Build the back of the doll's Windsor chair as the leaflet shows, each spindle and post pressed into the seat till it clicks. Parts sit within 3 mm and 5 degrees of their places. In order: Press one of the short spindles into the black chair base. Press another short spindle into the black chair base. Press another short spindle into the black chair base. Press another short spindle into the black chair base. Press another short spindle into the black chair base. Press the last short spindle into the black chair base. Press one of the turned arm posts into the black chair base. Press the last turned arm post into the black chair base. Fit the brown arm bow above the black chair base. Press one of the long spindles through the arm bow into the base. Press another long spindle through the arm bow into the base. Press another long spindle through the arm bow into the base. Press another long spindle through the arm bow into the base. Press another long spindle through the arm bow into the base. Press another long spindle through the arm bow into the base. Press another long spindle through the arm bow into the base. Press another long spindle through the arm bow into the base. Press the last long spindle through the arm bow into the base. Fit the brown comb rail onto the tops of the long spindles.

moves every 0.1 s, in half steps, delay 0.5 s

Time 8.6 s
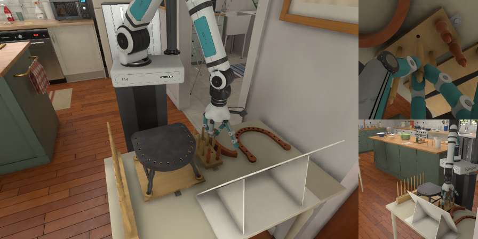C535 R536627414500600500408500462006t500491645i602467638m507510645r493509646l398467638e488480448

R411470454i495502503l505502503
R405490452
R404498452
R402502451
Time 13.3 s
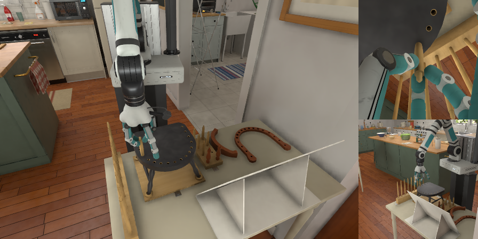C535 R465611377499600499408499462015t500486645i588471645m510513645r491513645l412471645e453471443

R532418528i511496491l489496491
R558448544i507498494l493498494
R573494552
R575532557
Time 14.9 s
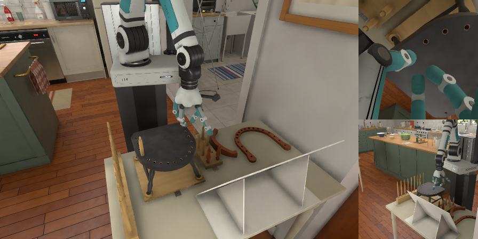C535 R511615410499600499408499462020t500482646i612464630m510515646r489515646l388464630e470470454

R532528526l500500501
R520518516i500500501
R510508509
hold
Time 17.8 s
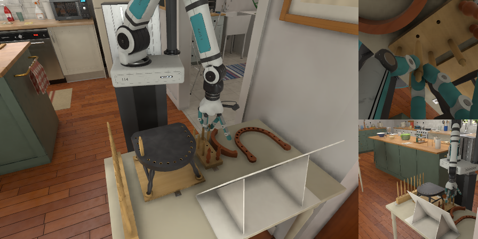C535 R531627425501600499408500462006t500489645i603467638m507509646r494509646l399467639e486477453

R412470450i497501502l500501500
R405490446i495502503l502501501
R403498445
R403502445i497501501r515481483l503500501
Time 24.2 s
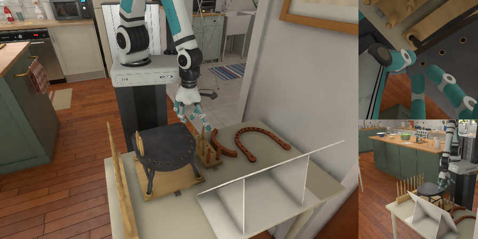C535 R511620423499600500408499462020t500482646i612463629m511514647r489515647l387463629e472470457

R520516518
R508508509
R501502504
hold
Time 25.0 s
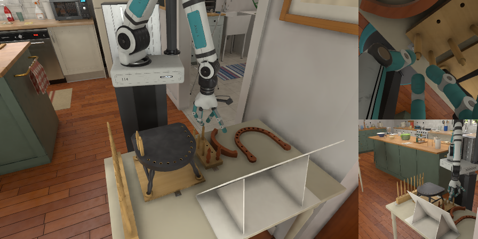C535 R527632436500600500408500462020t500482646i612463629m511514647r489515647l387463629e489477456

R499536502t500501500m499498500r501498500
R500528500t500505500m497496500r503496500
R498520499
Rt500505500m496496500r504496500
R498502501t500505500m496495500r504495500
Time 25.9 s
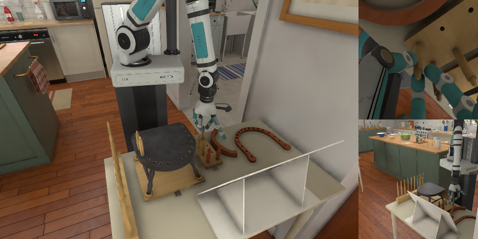C535 R527643436500600500408500462012t500486646i612463629m508511647r491511647l387463629e496484452

R498494501t500527479i494502505m484480481r516479481l508503507
R498474501t500526480i494502505
R498450501i494502505l506502505
R498422501i494502504l506502505
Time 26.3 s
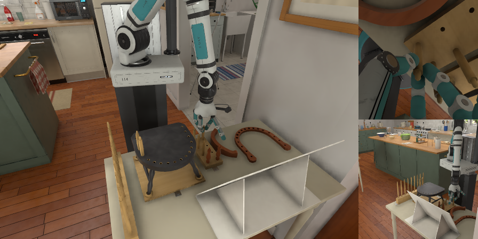C535 R527643436500600500408500462008t500488647i612463629m507509647r493510648l387463629e496484452

R496402499t500525481i494502504l506502504
R489392495i494502504l503501502
R480394490i494502504
R462404479i493502504m484481482
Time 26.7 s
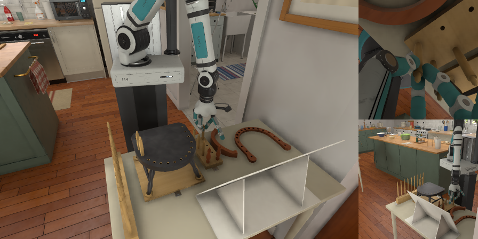C535 R527639436500600500408500462005t500490645i605466635m507508646r493509647l395466636e492480454

R443418465i493502504r516479481
R426446454i494502503
R413472446
R406490442
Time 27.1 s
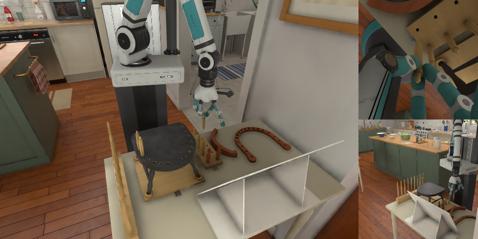C535 R525618435501600500408500462005t500490645i598468640m507508646r493509647l403469642e473469464

R405498440
R405502440
R405504440
R402504441
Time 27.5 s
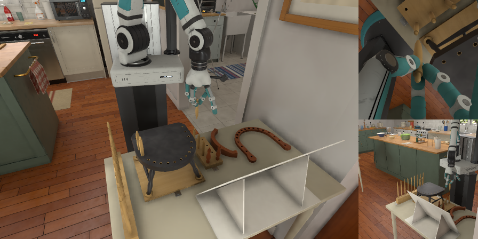C535 R512603427501600500408501462005t500490645i591470644m506508646r493509647l403469642e457464470

R402502441
R406502442
R410502445
R420502452
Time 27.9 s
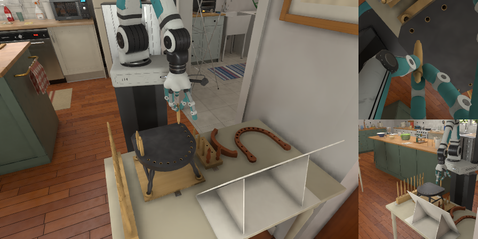C535 R492602414501600501408501462005t500490645i590471645m506508646r493509647l403469642e452464469

R434502460497500503500
R454502470
R470502481
R482500491
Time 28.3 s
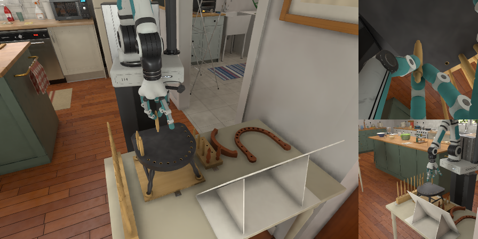C535 R472603401501600501408501462005t500490645i590471645m506508646r493509647l403469642e450464464

hold
Rm483482483r516479480l497499498
hold
R499502502
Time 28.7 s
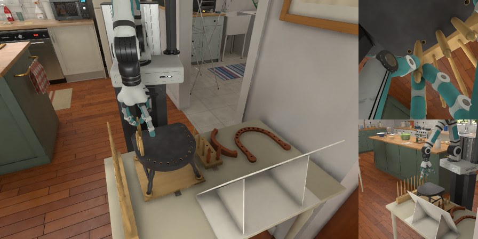C535 R459603393500600500408500462005t500490645i590471645m506508646r493509647l403469642e448465460

R498510501501500502500
R498518501503500503500
R498518499
R498518499
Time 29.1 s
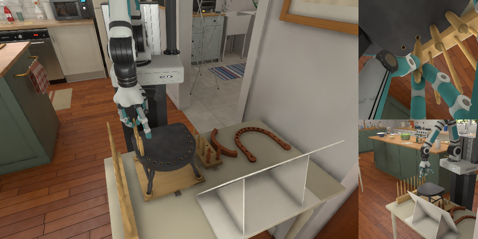C535 R458603392500600499408499462005t500490645i590471645m506508646r493509646l403469642e448465460

R498516501
R498516501
R498516501
R498516501
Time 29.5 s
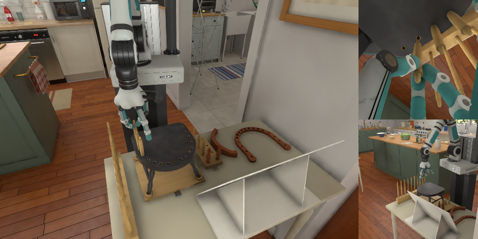C535 R458605392498600501408498462005t500490645i590471645m506508646r493509646l402468641e449465457

R499514502
R499516504
R497518503
Rm485480482r515479482
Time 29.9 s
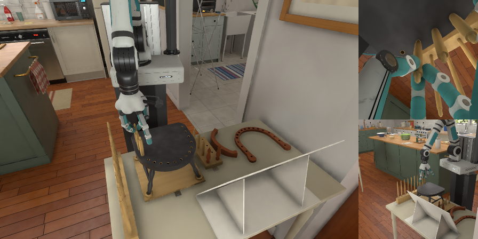C535 R458610392498600501408499462005t500490645i590471645m506508646r493509646l402468641e450467453

R497504503
R497492503
R497492503
hold
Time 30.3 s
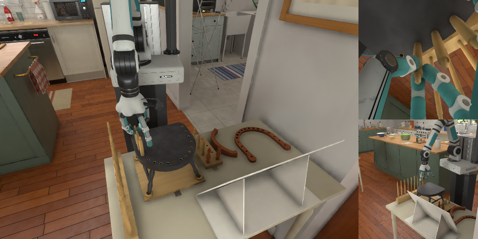C535 R458611392498600500408498462005t500490645i590471645m506508646r493509646l402468641e450467451

hold
R497496503t500514491m492490492r508489492l499500499
R497498503t500501500m499500500r500499500l499500500
Rt500499500m500501500r500501500
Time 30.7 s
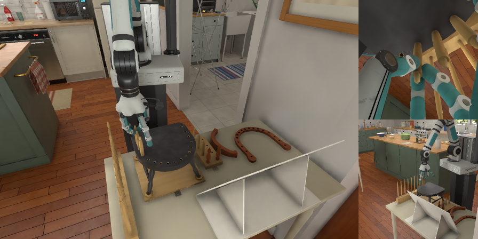C535 R458611392498600501408498462005t500490645i590471645m506508646r493509646l402468641e450467452

Rr500501500
Rt500500499m500500499r500500499
R498500501t500500499m500500499r499501499l501500501
Rt500496499m502503499r497503499
Rt500496499m502504499r497503500l501500501
Rl499500500
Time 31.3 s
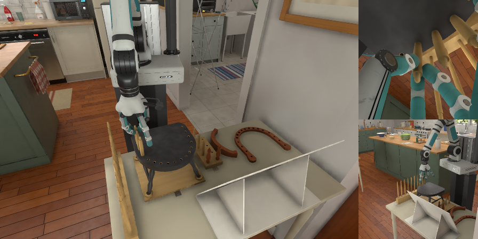C535 R458611392498600501408498462009t500488647i590471645m507509647r492510647l402469642e450467452

R499494502t500499501i511497494m502503501r499502501l493498495
R499476502499500498500t500499501i513496492
R499452502497500495500t500499501i513496492l493497494
R503424503i512496492l495498495
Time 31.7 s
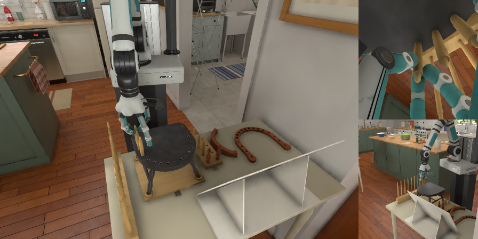C535 R458611392498600501408499462015t500484645i590471645m509511645r490512646l402468642e450467452

R515410506i509497493r500501500
R548434514i508497494l494498495
R579472521l495498496
R593512523i503499498l495498496
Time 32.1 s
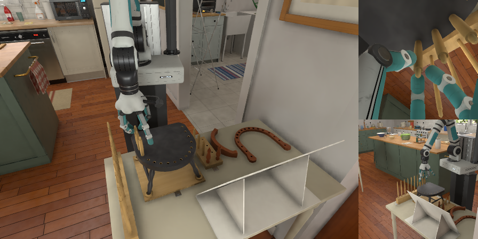C535 R458606392500600500408500462019t500482646i601467638m510514646r489514646l396466637e449465457

R593540523i504499496l496499497
R591554524i503499497l496499496
R591556524l496499496
R593556524
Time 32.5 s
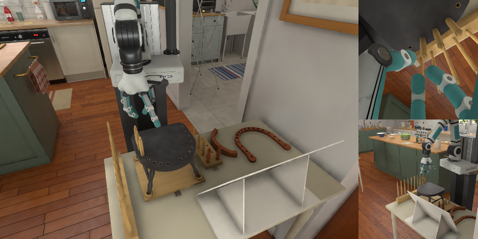C535 R468592395500600499408500462020t500482646i609464633m510514646r489515646l394466636e448463470

R590556526
R591554524
R591556524
R585560522
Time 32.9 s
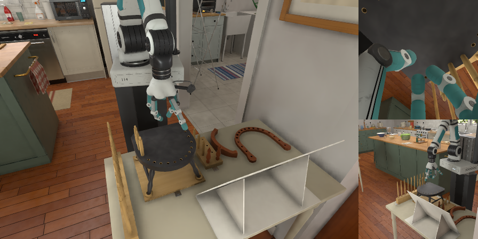C535 R489602400499600500408499462020t500482646i613463629m510514646r489515646l392465634e456465461

R577562522
R560562517
R540558512
R521546508
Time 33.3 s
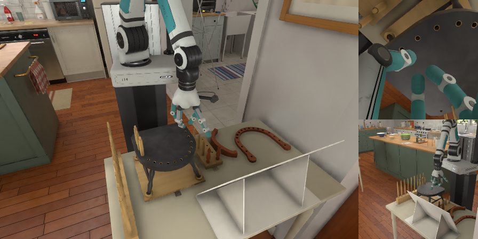C535 R507613404499600500408499462020t500482646i613463629m510514646r489515646l392465634e466469454

R509530505
R501516502
hold
hold
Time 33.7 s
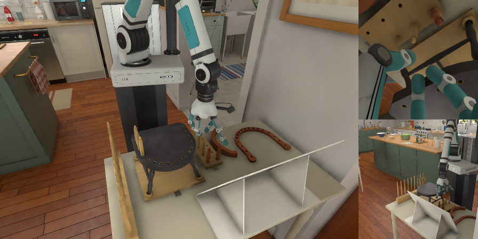C535 R523628409499600500408499462020t500482646i613463629m510514646r489515646l392465634e483479445

hold
R498512501
R497528503
R498536501
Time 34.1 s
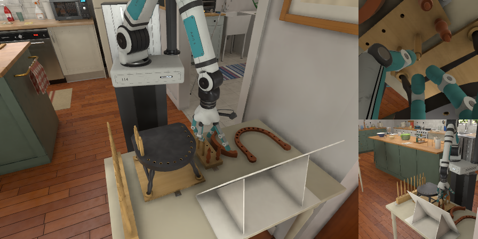C535 R525632409500600500408500462020t500482646i613463629m510514646r489515646l392465634e486481443

R498536501t500501500m500499500r501499500l495499495
R498528501t500504500m498497500r503496500
R498518501
R498510501t500504500m497497500r503496500
Rt500504500m497497500r503496500
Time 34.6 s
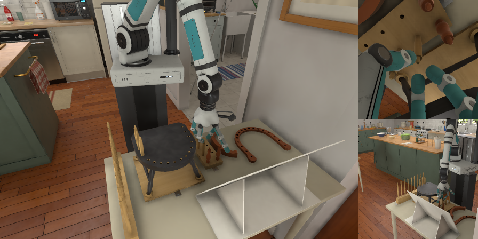C535 R525637409500600500408500462020t500482646i613463629m510514646r489515646l392465634e489485440

Rt500504500m497497500r503496500l496498496
Rt500501500m497496500r502497500
Rt500506497i499501501m497496497r504495497
Rt500516489i495502504m491488491r510488490l499500499
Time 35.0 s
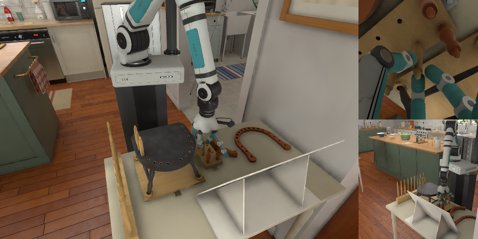C535 R525642409500600500408500462015t500485646i613463629m509512646r491512647l392465633e492488438

R499496502t500526480i494502505m487482483r515481482l503501502
R499480502t500527479i494502505m485480482r515480481l505502504
R498458501i494502505l505502504
R498432501t500525481i494502505r514481483l503501502
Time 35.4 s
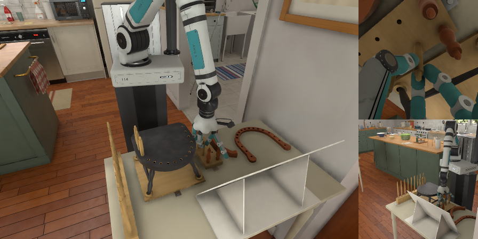C535 R525643409500600500408500462009t500487647i613463629m507510647r492509648l391464632e492488438

R498412501i494502504l501500501
R496402501i494502504
R494402498i494502504l499499499
R488404490i493502504
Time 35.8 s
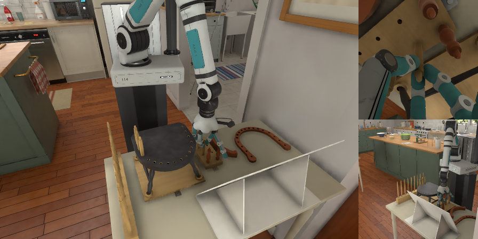C535 R525640409500600500408500462005t500490645i607465634m507509646r494508646l397467638e490485440

R480410482i493502504
R464434467i493502504r515481483
R449458454
R449476452499500502500
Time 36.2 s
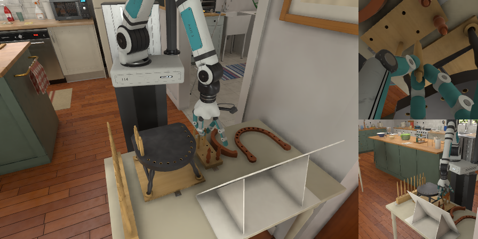C535 R524624409500600499408500462005t500490645i600468639m507509646r494508646l401468641e481476448

R457486461
R470498475499500502500
R483506487
R493506496
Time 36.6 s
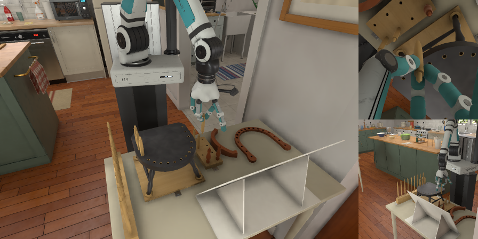C535 R518604403500600500408500462005t500490645i592470644m507509646r494508646l404468642e467469455

R496502501
hold
hold
R497508503498500501500
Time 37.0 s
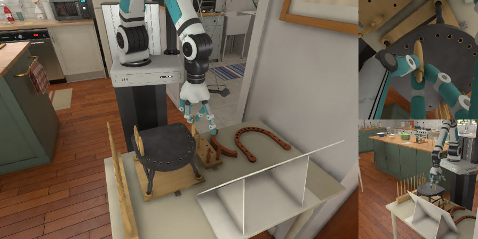C535 R510602396500600500408500462005t500490645i590471645m507509646r494508646l404468642e466469453

R497518503496500501500
R497520503
R498516501
R498514501
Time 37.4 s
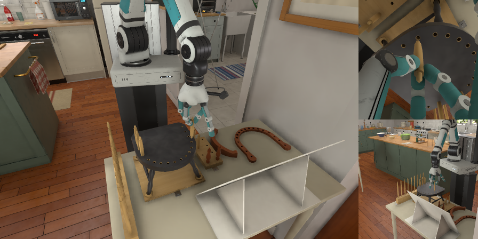C535 R510603395499600500408499462005t500490645i590471645m507509646r494508646l404468642e466469453

R498516501
R499516502
R499516502
R498514501
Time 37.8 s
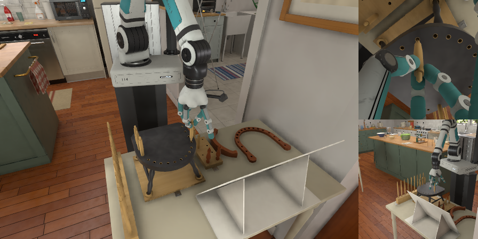C535 R510607395499600498408498462005t500490645i590471645m507509646r494508646l404468642e467470451

R498514501
R497516503
hold
R498502501
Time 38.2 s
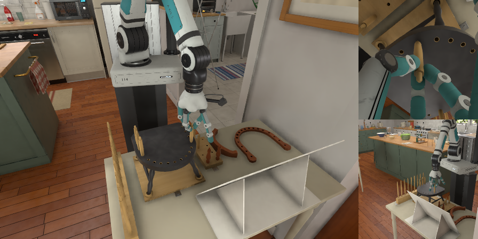C535 R510610395499600498408498462005t500490645i590471645m507509646r494508646l404468642e469471450

R498492501
R498490501
hold
hold
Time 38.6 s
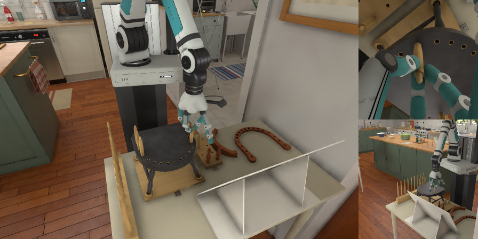C535 R510611395499600497408498462005t500490645i590471645m507509646r494508646l404468642e469471449

R498494501t500513491m492489492r508489492l498500499
R498496501t500500499m500499500r500499500l499500500
R498498501t500499500m500501500r500501500
Rm500501500r500501500
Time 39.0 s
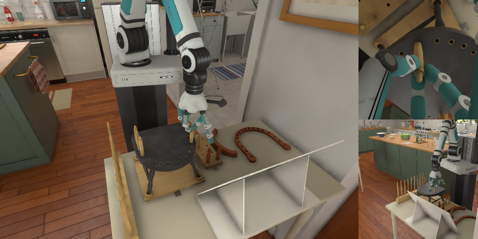C535 R510611395499600498408498462006t500490645i590471645m507509646r494508646l404468642e469471450

Rt500500499m500501499r500501499
Ri501500499m501501499r499501499
Rt500496499i503499499m502503499r497504499l499499499
Rt500496500m503503500r497504500
R498494501i504499498m502502500l497499498
R498480501502500499500t500499501i510497493m501502501r499502501l491497494
R498460501505500497500t500499501i514495490l489497492
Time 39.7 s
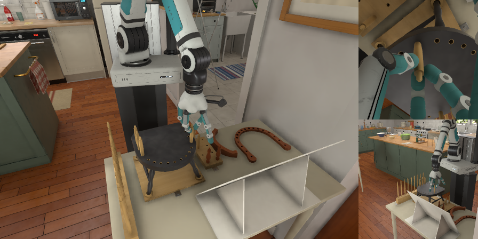C535 R510611395499600498408498462010t500487645i590471645m508511646r492510646l403468642e469471449

R499434504t500499501i515495489r500501500
R501422511i511496492r500501500l493498494
R509458534i507498494l495499495
R520506555l496499496
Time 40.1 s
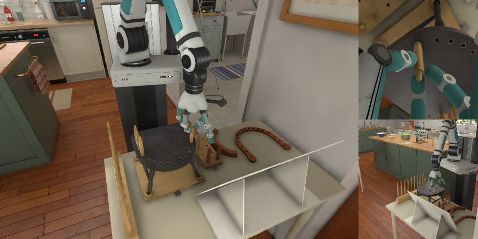C535 R510609395499600498408499462019t500483645i595469642m511514646r489514646l400467640e468471450

R524544561
R524564561i504499496
R523572559i503499498
R520572555
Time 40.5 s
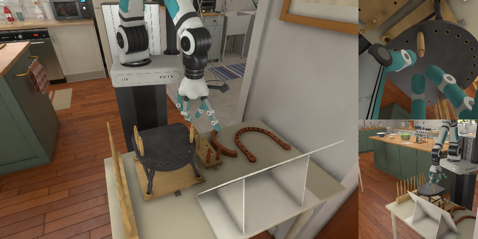C535 R511597399500600499408500462020t500482646i611464631m511515646r489515646l391464632e463467458

R516574546i502499498
R511574534
R507566521
R501554511
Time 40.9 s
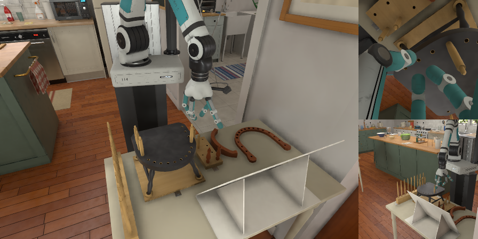C535 R517610412499600500408499462020t500482646i611464631m511515646r489515646l391465633e469469457

R498538506
R499524504
R498510501
R498502501
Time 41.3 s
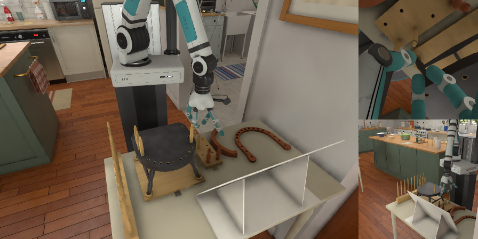C535 R520626420499600500408499462020t500482646i613463629m511515646r489515646l391465633e480475451

hold
hold
R498512501
R498528501
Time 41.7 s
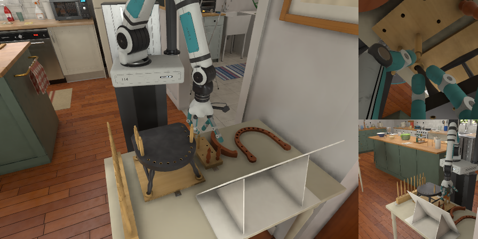C535 R520632420500600500408500462020t500482646i613463629m511515646r489515646l391465633e485478448

R498536499
R498536499t500501500m499499500r501499500
R498530501t500504500m497496500r503496500
R498520501
R498508501t500504500m497496500r503496500
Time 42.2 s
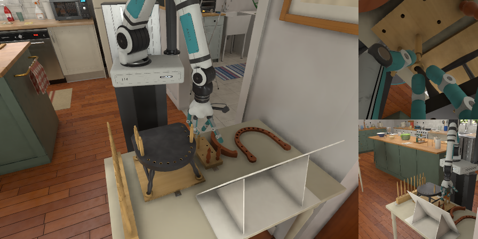C535 R520635420500600500408500462020t500482646i613463629m511515646r489515646l391465633e487480446

Rt500504500m497496500r503496500
Rt500504500m497496500r503496500
Rt500499500m498497500r500499500
Rt500510494i499501501m494492494r506491494l498499498
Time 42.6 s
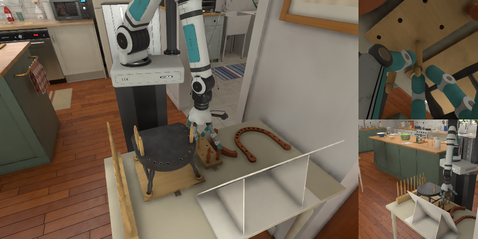C535 R520642420500600500408500462016t500484646i613463629m509513647r491513647l391465633e491485443

Rt500521486i496501504m489485487r512484487l501500500
R499496502t500528478i493502506m485480481r516479481l503501503
R499480502t500527479l505502504
R498458501t500526480i494502505m486481483l504501503
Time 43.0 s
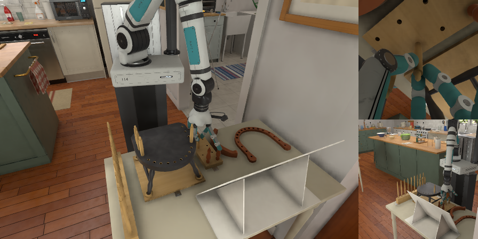C535 R520643420500600500408500462009t500487647i613463629m507510648r493510648l391465633e491485443

R498432501t500521486i494502505m489485488r513483486l505502503
R498412501t500518488i494502505m491487489r511485488l505502504
R496402499t500519487i494502504m490486489r512484487l505502504
R495402496t500522484i497501502m488484486r513482485l505502503
